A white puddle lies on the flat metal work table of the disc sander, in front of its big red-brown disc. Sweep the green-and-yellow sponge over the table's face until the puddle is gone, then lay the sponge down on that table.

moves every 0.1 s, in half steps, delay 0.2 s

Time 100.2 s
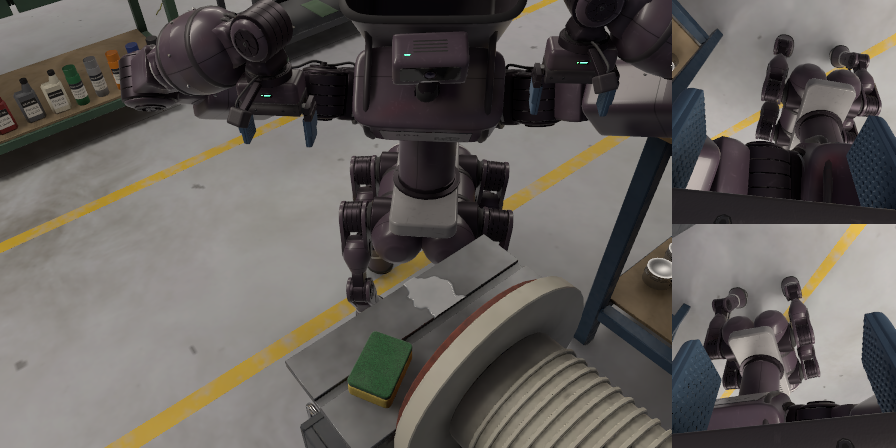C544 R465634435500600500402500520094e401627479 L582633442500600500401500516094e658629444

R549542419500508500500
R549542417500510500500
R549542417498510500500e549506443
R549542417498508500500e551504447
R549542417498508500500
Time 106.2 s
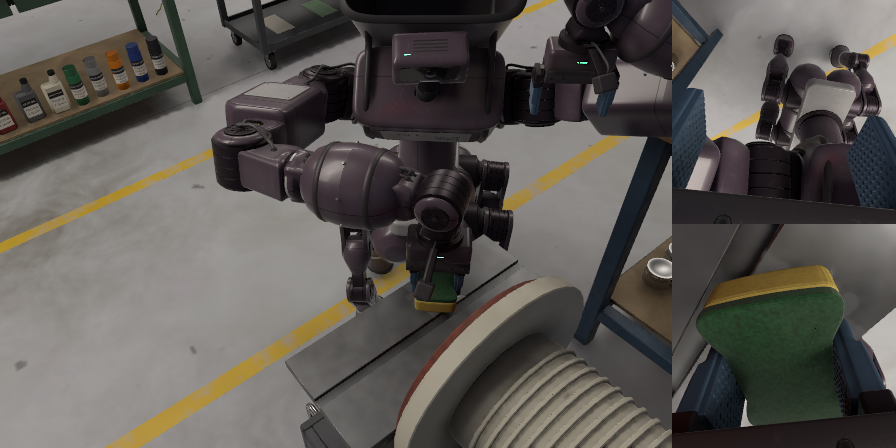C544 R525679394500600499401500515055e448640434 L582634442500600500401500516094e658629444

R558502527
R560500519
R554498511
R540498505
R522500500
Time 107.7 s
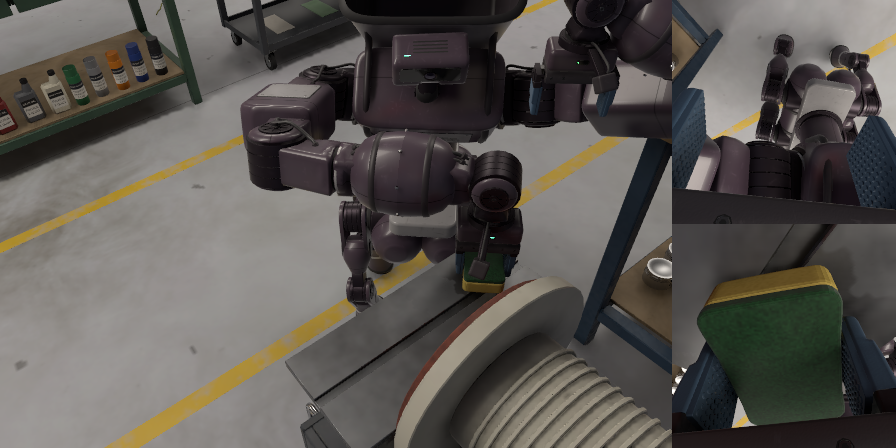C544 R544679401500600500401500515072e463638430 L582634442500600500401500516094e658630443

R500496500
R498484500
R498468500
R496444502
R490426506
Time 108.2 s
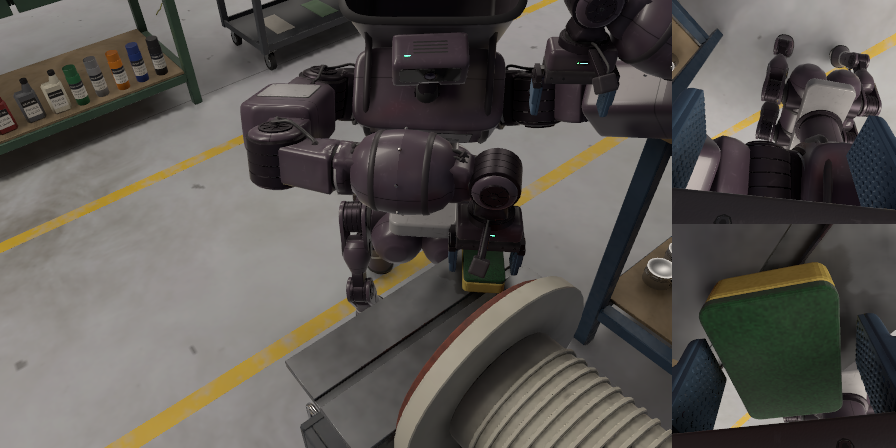C544 R544677401500600500401500515087e463638431 L582634442500600500401500516094e658630443

R470422518
R450428527
R438434535e442464527
R438442535e442468529
R450456529e454478523
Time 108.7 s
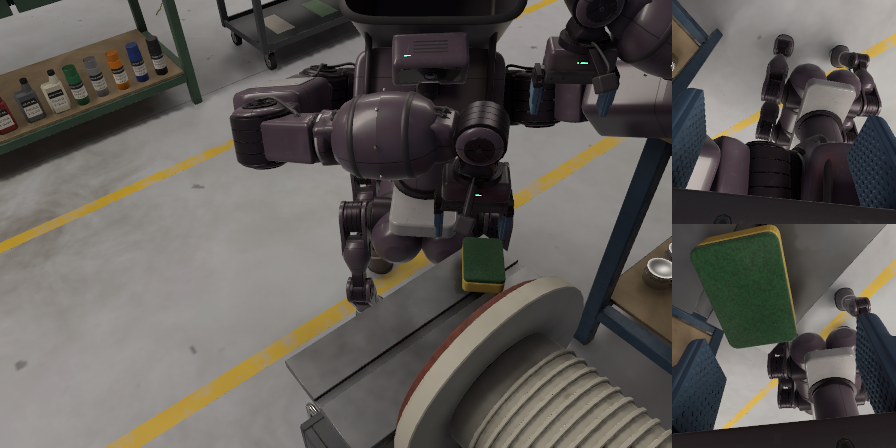C544 R536658405500600499401500515087e459630434 L582634442500600500401500516094e658630443

R468470520
R484490508
hold
R500498502
hold
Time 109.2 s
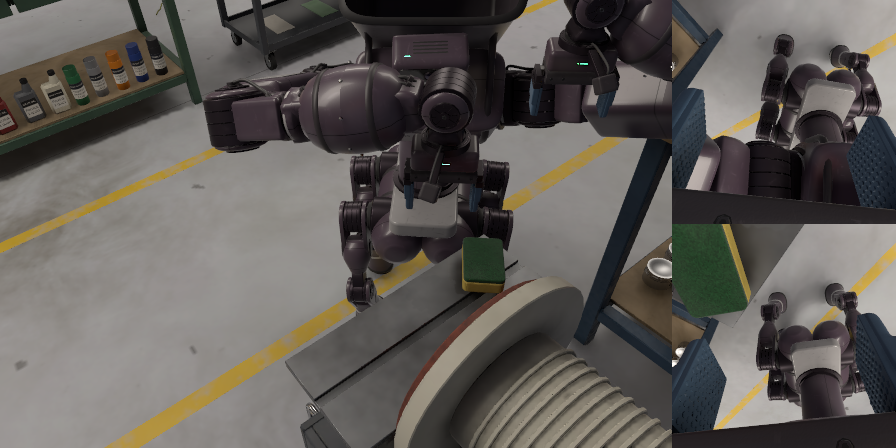C544 R527650411500600500401500515087e448625439 L582634442500600500401500516094e658630443

hold
hold
hold
hold
R500500500
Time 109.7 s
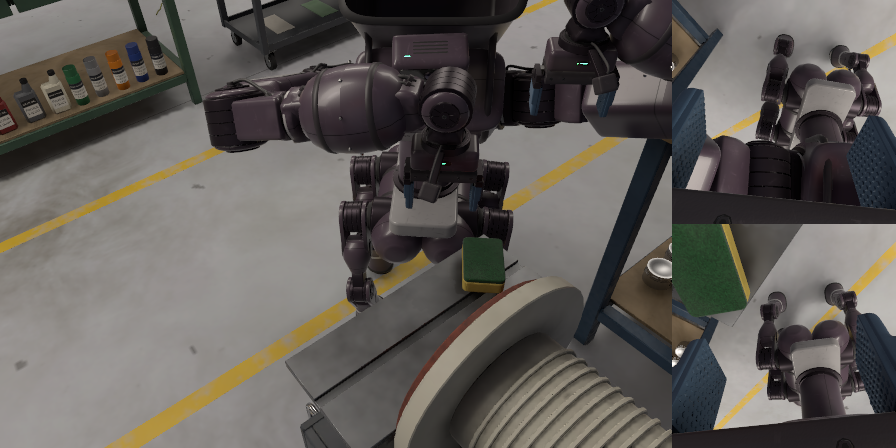C544 R527650411500600500401500515087e448625440 L582634442500600500401500516094e658630443

hold
hold
hold
hold
hold
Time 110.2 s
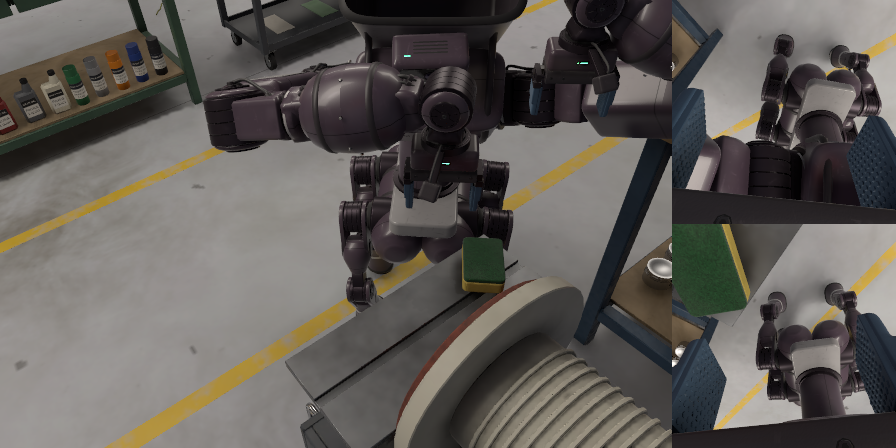C544 R527650411500600500401500515087e448625440 L582634442500600500401500516094e658630443

hold
hold
hold
hold
hold
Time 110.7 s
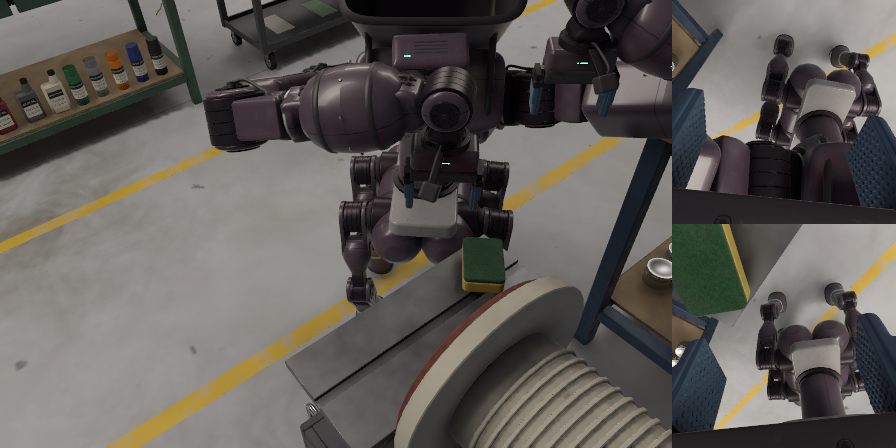C544 R527650411500600500401500515087e448625440 L582634442500600500401500516094e658630443

done
